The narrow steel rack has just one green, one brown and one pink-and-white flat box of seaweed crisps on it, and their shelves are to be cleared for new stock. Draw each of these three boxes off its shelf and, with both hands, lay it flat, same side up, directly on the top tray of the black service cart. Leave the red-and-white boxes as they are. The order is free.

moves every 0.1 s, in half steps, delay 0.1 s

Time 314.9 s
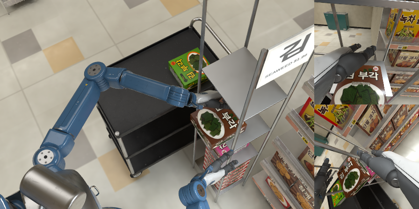C562 R529887397486533593579561490067t598625623i548704637m508721641r467710633l430675617e532864236 L548894438545578457434497425070t597376623i549292632m508277638r468290633l430324616e402877489

R448488571496502497500e521482599 L472466489471476496500e491500504
R448490575e516478604 L470472490471476496500e489502505
R473498581496502497500 L470476493470476497500e487508504
R507506581496502496500 L470482497470476497500e485514505
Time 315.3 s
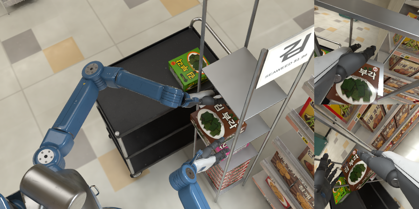C562 R520886412487535593579560488067t598625623i548704637m508721641r467710633l430675617e536860255 L543887436556567451449481416070t597376623i549292632m508277638r468290633l430324616e398877490

R537512569 L473490500470476497500e485518505
R554514554 L475496504468478498500e480518505
R560512539 L479506506468480498500
R555508533502504499500 L481512512470484497500
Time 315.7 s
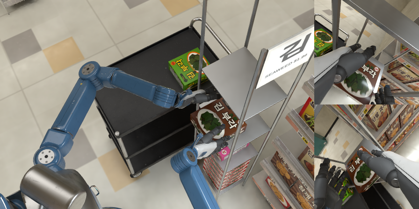C562 R525888427488538592580558486067t597625623i548704637m508721641r467710633l430675617e537861270 L538884437567554448464462415070t597376623i549292632m508277638r468290633l430324616e394880492

R547508526503504501500 L487526513471488496500
R544504525503504501500 L494522514475492495500
R539502521503504501500 L497522513480494496500
R530500516 L500518509486496498500
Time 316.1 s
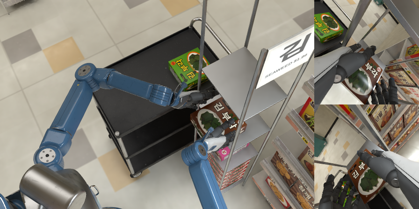C562 R536890434489537592579559486067t598625623i548704637m508721641r467710633l430675617e537863274 L536887440573541446471446421070t597376623i549292632m508277638r468290633l430324616e388885493

R519496506 L500512504491498500500
hold
hold
hold
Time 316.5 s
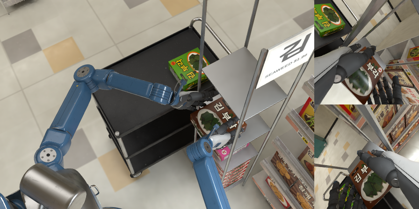C562 R540890437489537592579559486067t598625623i548704637m508721641r467710633l430675617e537864276 L537890441575536444472440425069t597376623i549292632m508277638r468290633l430324616e386888493

hold
hold
L500498496
R500498496 L502498495
hold
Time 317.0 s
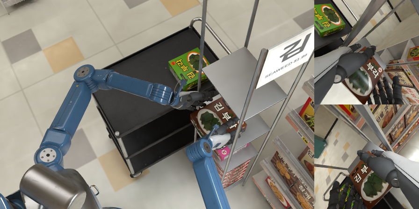C562 R540890437490536593579559485067t598625623i548704637m508721641r467710633l430675617e537864276 L537890441575536444473440425069t597376623i549292632m508277638r468290633l430324616e386888493

hold
hold
R495492494506494504500i500499500m500497504r501496506l501495506 L495492494496506496500i500504506m500506508r500505506l501506508
R492490493510488506500i500498502m500495506r501494508l501494507 L493490490490512494500i499506508m500508510r500507508
R493490490512488505500 L493490490490512494500
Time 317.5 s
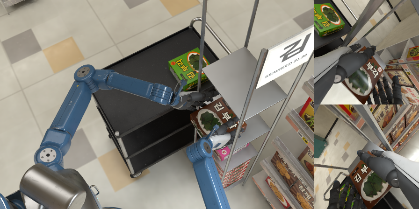C562 R540890437488535593579560487066t598625623i548703638m508721642r467709634l430674618e537864275 L537890440574535443471440426069t597376623i549293633m508278640r468291634l430326618e385889493

R494490492509490504500i500501499m500503495r500502497l500498502 L495490489490510494500i500498497m499500500r500500501l500501501
R492492497509492504500i501508491m500502497r500503496l501498502 L498492487493508495500t499499500i501497496m500501501r500500501
R494492501i501507491m500499501r500502497l501498503 L499494489t497497499i500498497m500503503r501502503l501501502
R491490500t499500500i501504495m500497505r501500500 L499490489t493495498i500501501m501505506r501504505l501502503
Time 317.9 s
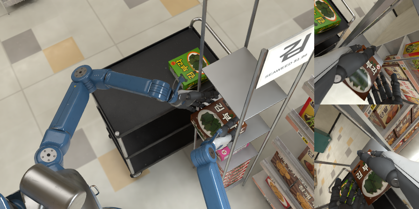C562 R539888435481530593578563495065t598625623i547700641m508722640r468708636l431672620e538867270 L535888440571530437465437431067t597375623i548295636m508280642r467292636l431328620e382890494

R490482498t499501499m500496506r500499501l501497504 L496484487t493495498l501503503
R486476498t498501499i500501498m501496505r500499501e499490503 L492478484t494496498i500503504m501505506
R484474499t496503499e499490503 L491476482t495497499r500502502e503492501
R487480500t495503499e500502504 L495480485t496498499i500503503l500502503
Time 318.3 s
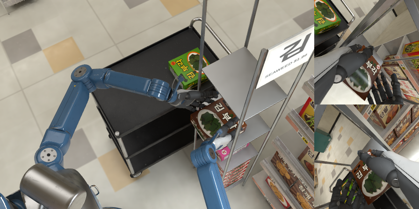C562 R538886434481530593578563495065t596626623i548703638m507720643r468707637l431672622e537865270 L534886440571530437465437430060t590370620i548296637m508281644r468294639l432329622e382889494

R490490503t494504498 L500488487t497498499
Lt498499499
Rt495503498 Lt498499499i499502502
Rt496503498
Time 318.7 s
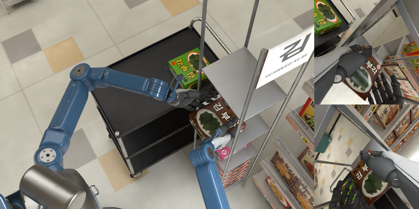C562 R538885434482531593578563495058t589630621i547700642m508719645r468706638l431671622e537864270 L533885439571531437465438430055t586367619i548300640m508282645r468295640l431330624e381887495

Lm500504505
Rt498501499 Lr501501500
R480492496t498501500m500500499r500502498 L493492481
R464488487m500499500 L475488472
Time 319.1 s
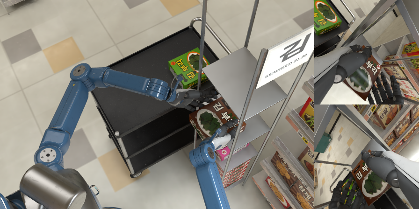C562 R538885434482531593578562495055t585633619i547700642m508719644r468706638l431671622e537864270 L533885439571531437465438430054t584367618i547301642m508282645r468296640l431330624e381887495

R447484475r500501499 L456484462m501504504
R436480470 L444482454i500505505
R425480466e498494483 L433480451
R413480465504496503500 L425478448i500505505m500504505
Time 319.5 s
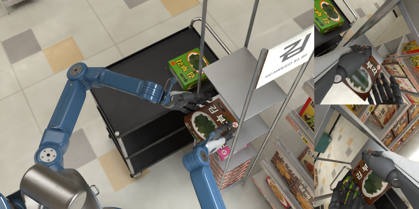C562 R530882429482530594578562495054t584634619i547700642m508719644r468707636l431671622e537863266 L525883435572531438466438430053t584367618i547302643m508283646r468296641l431331624e376886496

R404480465 L417478450i499503503
R402478469 L411478453t513509504i501494494m500502502r501504504l500499498e440486505
R400480479r500500499 L411480464i501493493m500501500
R398482493506494504500 L406482478m500501501r501504503l500499499
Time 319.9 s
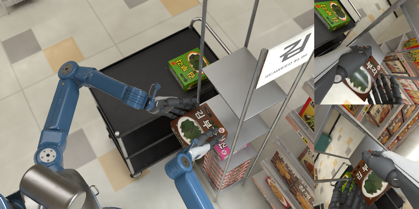C562 R512879421483531594578562494054t584634619i547700642m508718645r468707637l431671622e537858264 L508879427572530438466437430052t587368619i547306647m508284647r468297642l431330624e365884497

R403492517 L412494504495508498500m500502502r501504503l500500501
R413498546507494505500e497500575 L422498532r501504503
R433508572m501500500 L442508558m500503503r501500497
R454514586509494504500 L461516573r501504502l500500499
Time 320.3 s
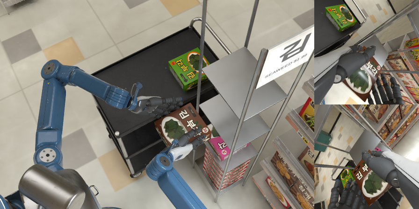C562 R494877423483530594578563494054t584634619i547700642m508718645r468705639l431671622e536855275 L490877429572531438466437430062t597376622i548300641m508284647r468298643l431330624e345880497

R470520591509494504500i501504495l500498502 L476520581r501501497l500501500
R478524589510494506500l500498502 L483526582m501505505r501501500l501503502
R476526586512496505500m501499501 L480528580m501505506r501502501l501504503
R470530582512496505500e485542577 L474532578m501506507r501500500l500499498
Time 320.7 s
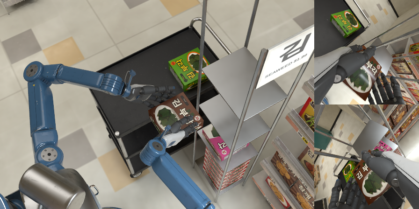C562 R488882441481528594577564497055t584634619i548701641m508719644r468706638l431671623e534858294 L483882447571531436465437431063t597376622i548300641m507283645r468297638l432331625e326878493

R460532581e484542575 L467534572m501506507r500502503l500498496
R451536576512496505500e480544575 L461538569m501506507r500503505l500497495
R446540570 L454544564m501507507r499502504l500497495
R442542567509498504500 L449546559m502508508l501502500
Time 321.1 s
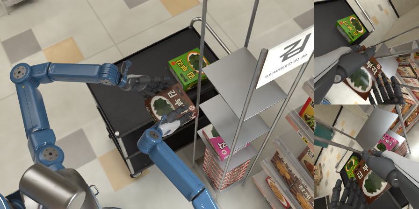C562 R481889457479525594576565499055t584634619i548701640m508719645r468706638l431670623e531863309 L476890464571530436464437431063t597376622i548300641m507283646r469297640l432331626e311873488

R441542565509498504500 L446544558r499503504l499497494
R441544565509496504500m500499501 L446544558m502508508r500503504l499498495
R446542570509496504500l501498502 L452544560m501508508r500502503l498496495
R451540576509498504500 L459544565m501508509l500500501
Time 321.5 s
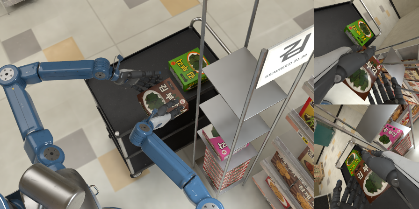C562 R471899470479523595575566501055t584634619i548701640m508718645r468706638l431670623e524871325 L465900479571530436464437431062t597376622i548300641m508284647r468297641l432329621e299866482

R458540581e456538569 L466542571m501509509l500502504
R464540585l501498503 L474542573m501509510r499503504
R473540585 L483544573m501510510
R481544583 L491546572496504497500
